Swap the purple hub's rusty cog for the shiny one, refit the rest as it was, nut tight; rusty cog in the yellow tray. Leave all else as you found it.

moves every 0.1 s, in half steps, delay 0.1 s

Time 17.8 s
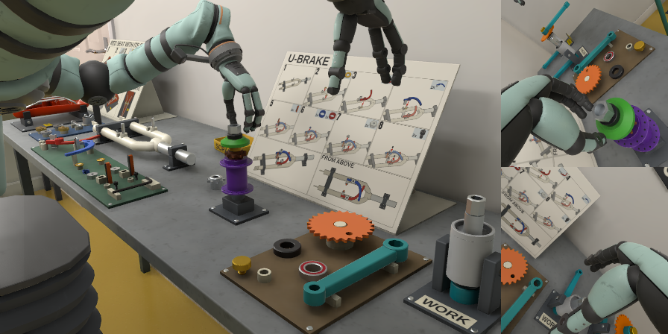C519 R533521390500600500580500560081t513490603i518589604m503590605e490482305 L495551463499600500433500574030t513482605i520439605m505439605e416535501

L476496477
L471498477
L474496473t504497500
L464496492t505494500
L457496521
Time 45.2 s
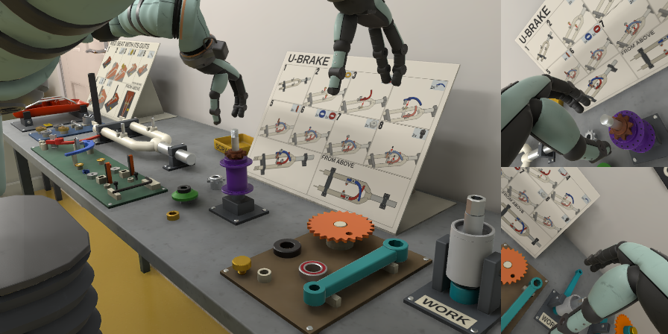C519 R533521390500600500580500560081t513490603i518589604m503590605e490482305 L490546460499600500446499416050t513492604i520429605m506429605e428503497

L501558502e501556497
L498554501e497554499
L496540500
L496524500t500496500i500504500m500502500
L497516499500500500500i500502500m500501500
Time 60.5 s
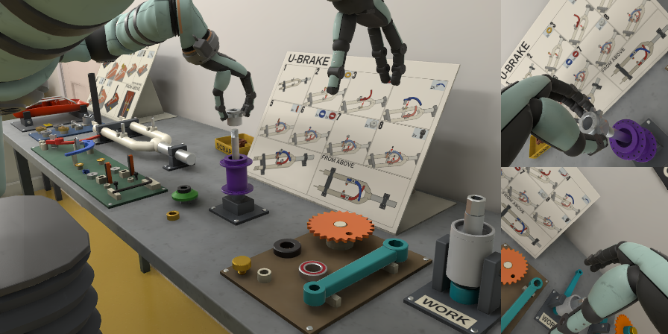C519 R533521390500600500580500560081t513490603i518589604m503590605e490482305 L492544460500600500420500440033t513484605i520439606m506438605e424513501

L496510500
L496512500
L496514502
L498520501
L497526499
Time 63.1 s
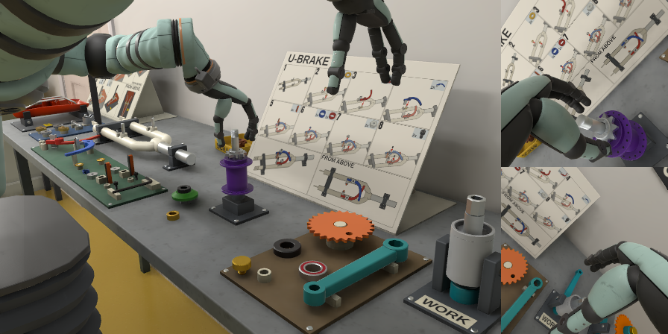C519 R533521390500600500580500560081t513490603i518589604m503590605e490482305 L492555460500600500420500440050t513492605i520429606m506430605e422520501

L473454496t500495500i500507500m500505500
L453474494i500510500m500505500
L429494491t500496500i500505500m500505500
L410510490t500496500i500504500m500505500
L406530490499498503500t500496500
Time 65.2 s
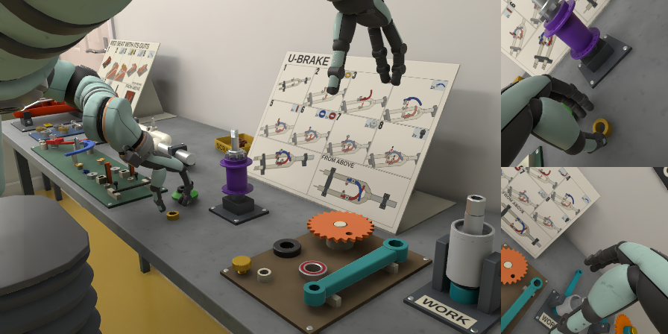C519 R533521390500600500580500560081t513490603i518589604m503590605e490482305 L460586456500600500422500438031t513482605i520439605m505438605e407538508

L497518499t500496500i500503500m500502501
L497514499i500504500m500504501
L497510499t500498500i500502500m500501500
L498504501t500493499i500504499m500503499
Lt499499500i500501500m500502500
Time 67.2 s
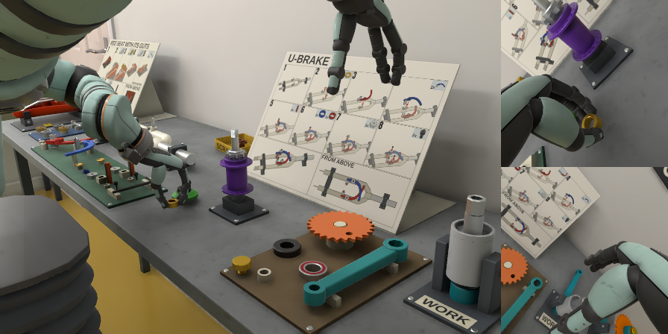C519 R533521390500600500580500560081t513490603i518589604m503590605e490482305 L460583456500600500422500438017t513475604i521446605m506444606e407537508

L500408500
L510400501
L522400504
L541408505
L559420509
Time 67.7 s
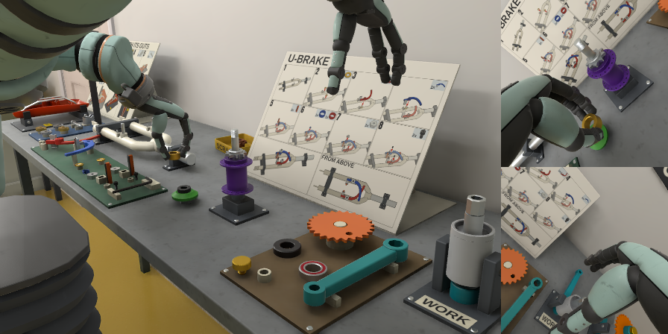C519 R533521390500600500580500560081t513490603i518589604m503590605e490482305 L464559457500600500422500438017t513475604i521446605m506444606e413519510

L576440511e528484480
L587460514e530510472
L580480513e529520470
L566492512e526522472
L546498509
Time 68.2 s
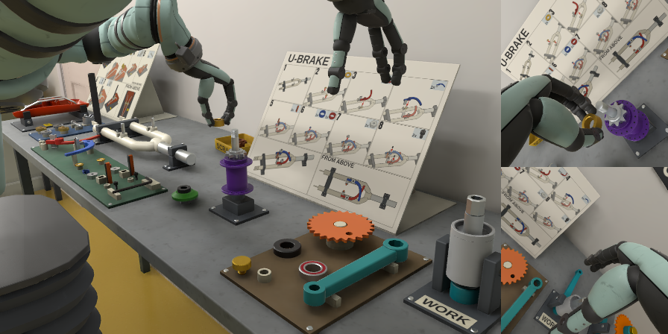C519 R533521390500600500580500560081t513490603i518589604m503590605e490482305 L486547460499600500422499438017t513475604i521446605m506444606e421514504

L526498506
L510498501
hold
hold
hold
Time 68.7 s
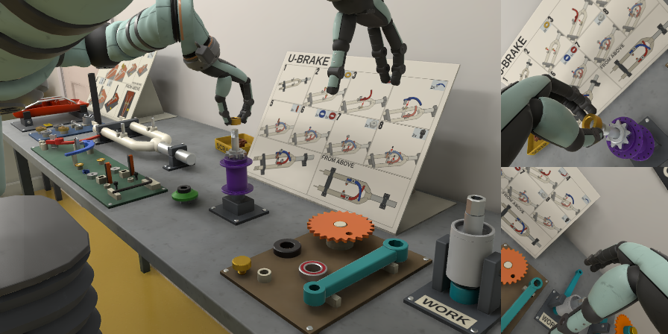C519 R533521390500600500580500560081t513490603i518589604m503590605e490482305 L492547460500600500422500438017t513475604i521446605m506444606e424516501

L496506502
L497514499
L497516499
L496516500
L496520500
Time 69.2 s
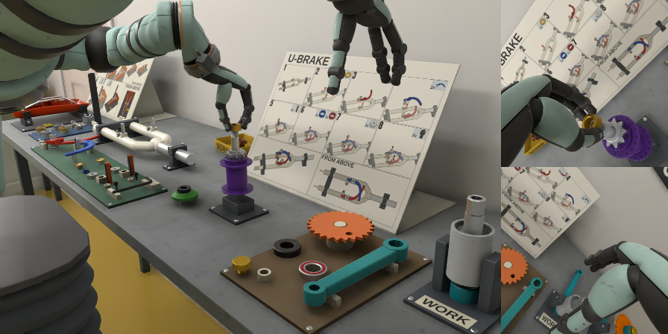C519 R533521390500600500580500560081t513490603i518589604m503590605e490482305 L492550460500600500422500438017t513476604i521447605m506445606e423518501

L498528501
L498530501
L496528502t500494499i499503499m500504498
L496520502t500498500i500501500m500501500
L498512501t500501500i500499500m500499500
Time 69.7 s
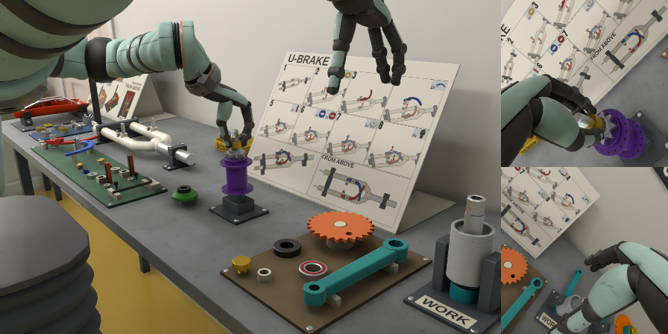C519 R533521390500600500580500560081t513490603i518589604m503590605e490482305 L491558460500600500422500438018t513476605i520447605m506445605e422523500

Li500498500m500498500
Lt500501500i500497500m500497500
Lt500502500i500497500m500497500
Lt500505500i500494500m500495500
hold
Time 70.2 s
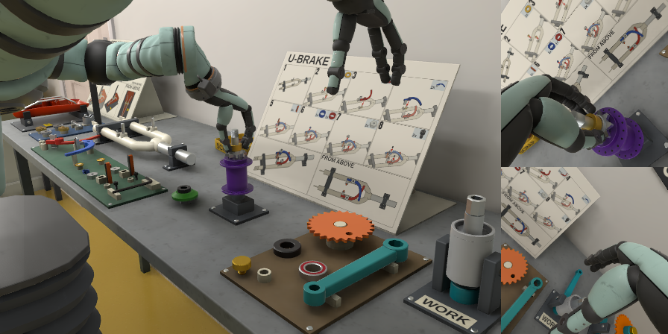C519 R533521390500600500580500560081t513490603i518589604m503590605e490482305 L492560460500600500422500438024t513479605i520443605m506442606e422524500

hold
L496486500
L496472500
L498454501
L496442502t500502500i500498500m500499500
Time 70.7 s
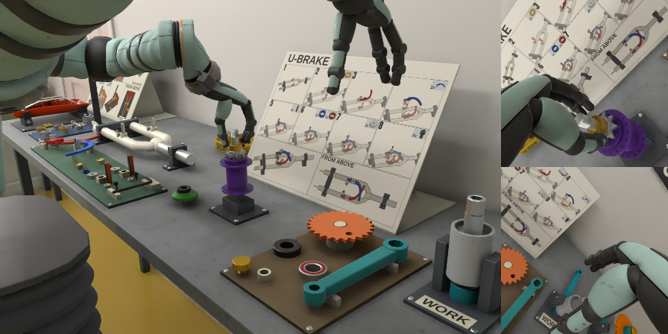C519 R533521390500600500580500560081t513490603i518589604m503590605e490482305 L492556460500600500422500438031t513483605i520439605m506438606e422523501

L487444505t500507500i500492500m500493500
L476454511t500513500i500487500m500488500e492476514
L455472522t500513500i499487500m500487500e474488528
L436492533500498500500e454496541
L422512540e437508548
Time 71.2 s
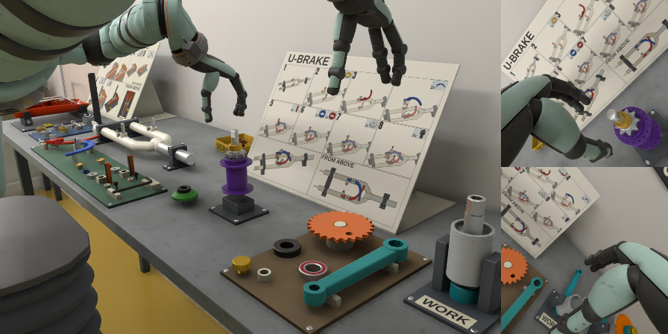C519 R533521390500600500580500560081t513490603i518589604m503590605e490482305 L485545464500600500422500438057t513495605i520425606m506426606e420515505

L414530542500500500500i500499500e426524549
L421556538
L438576532
L458588523
L474594512
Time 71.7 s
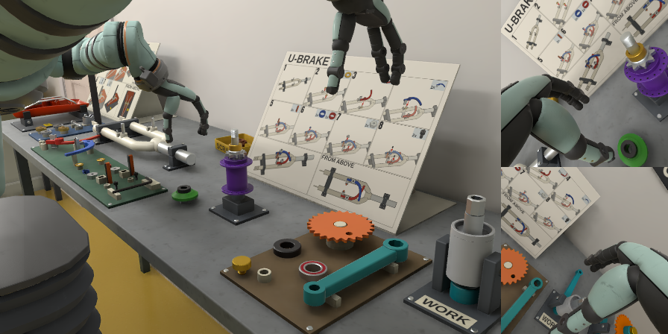C519 R533521390500600500580500560081t513490603i518589604m503590605e490482305 L466559474501600500422501438062t513498605i520423606m506423606e401523516

L487588505
L494572501
L497550499
L497528499
L497512499
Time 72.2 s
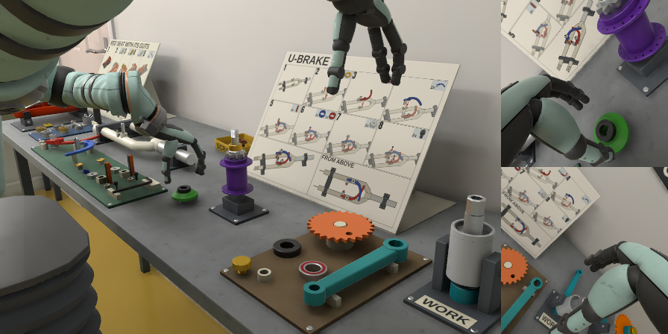C519 R533521390500600500580500560081t513490603i518589604m503590605e490482305 L464579475500600500422500438062t513498605i520423606m506423606e393538514

hold
hold
hold
L498504501
L498512501
L497518499
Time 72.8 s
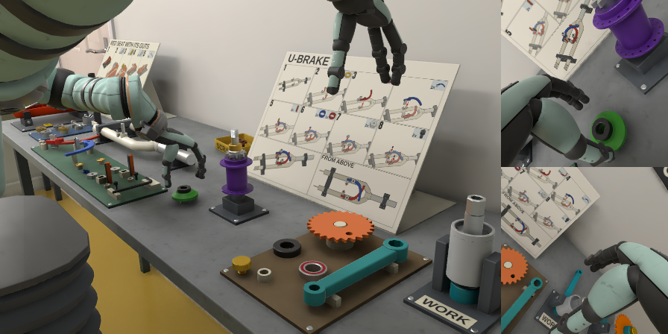C519 R533521390500600500580500560081t513490603i518589604m503590605e490482305 L464581475500600500422500437062t513498605i520423606m506423606e393539514

L496520500
L497520499
L497520499t500498500i500502500m499503500
L498518501i501500500m499501500
L498512501t500494500i500502500m500503499
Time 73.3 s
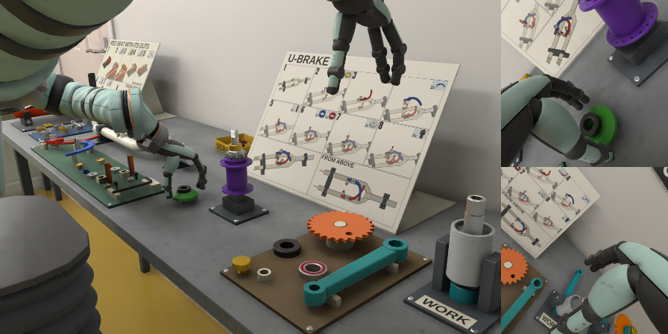C519 R533521390500600500580500560081t513490603i518589604m503590605e490482305 L464587475500600500422500437061t513498605i520424606m506424606e392543513

L497506499t500497500i500503500m500502500
L497500499t500497500i500502500m500502500
Lt499500500
Lt500498500m500501500
Lt500493500i500503500m500503500
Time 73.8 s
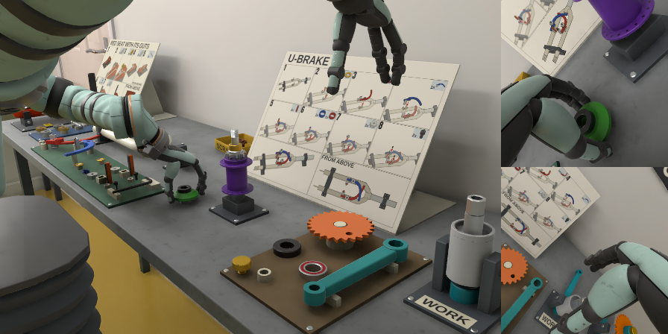C519 R533521390500600500580500560081t513490603i518589604m503590605e490482305 L464589475500600500422500437054t513493605i520426606m505427605e391544512

Lt500496500i500504500m500505500
Lt500496500i500504500m500505500
Lt500502500i500504500m500500499
Lt500499500i500500499m500501500
Lt500494500i500501500m500503500
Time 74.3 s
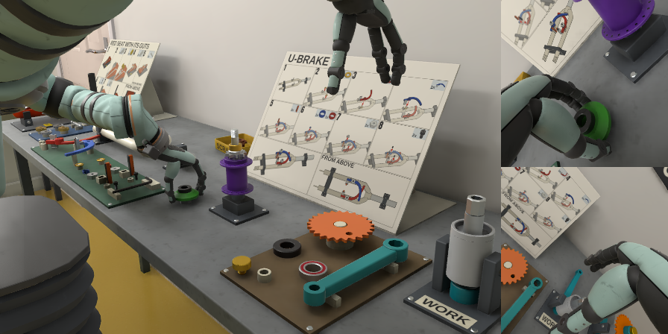C519 R533521390500600500580500560081t513490603i518589604m503590605e490482305 L464589475500600500422500437050t513492605i520430606m505429605e391544512

Lt500489499i499502500m500505499
L498496501t500488499i499505500m500506499
L498488501
L497482499i500506500m500507499
L497480499t501489499
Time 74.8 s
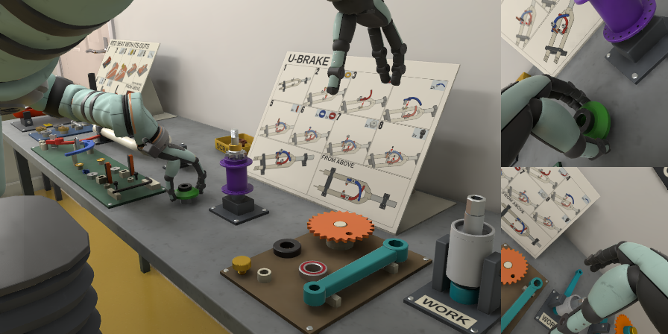C519 R533521390500600500580500560081t513490603i518589604m503590605e490482305 L464588475500600500422500437047t513490605i520430605m505430605e391544513

L498478501
L497466499
L497452499
L497438499
L499426498
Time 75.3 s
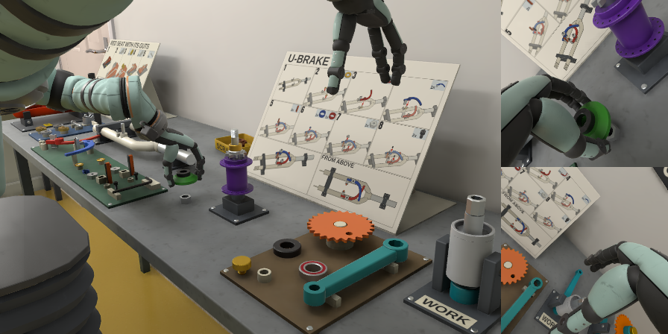C519 R533521390500600500580500560081t513490603i518589604m503590605e490482305 L464579475500600500422500438047t513490605i520431606m505430605e393540514

L505420497
L512420493
L520424487
L531430481
L544438476
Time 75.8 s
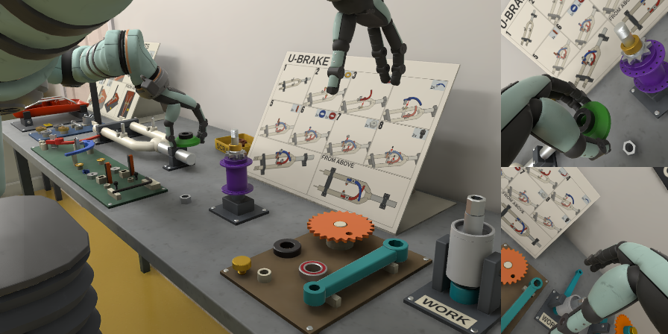C519 R533521390500600500580500560081t513490603i518589604m503590605e490482305 L468559473500600500422500437047t513490605i520431606m505430605e400527515

L553450471
L558464468
L562476467
L560486468e553502455
L553492471e543508458
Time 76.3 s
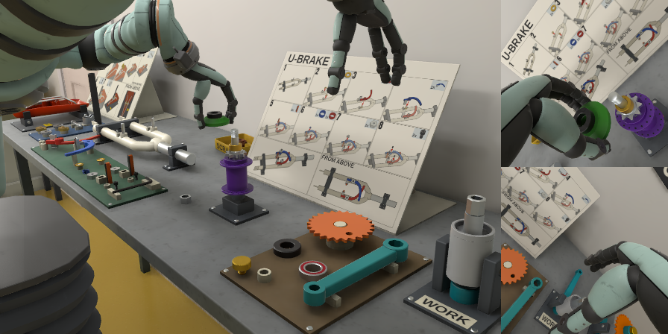C519 R533521390500600500580500560081t513490603i518589604m503590605e490482305 L484549465500600500422500437047t513490605i520431606m505430605e416517507

L536496478e529508470
L518498488
L507498496
hold
hold
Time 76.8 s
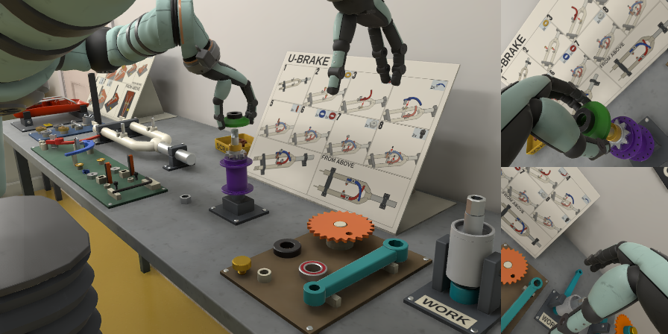C519 R533521390500600500580500560081t513490603i518589604m503590605e490482305 L492548460500600500422500437047t513490605i520431606m505430605e424518501

hold
L496502497
L495510496
L494512497
L496512500
L496516500
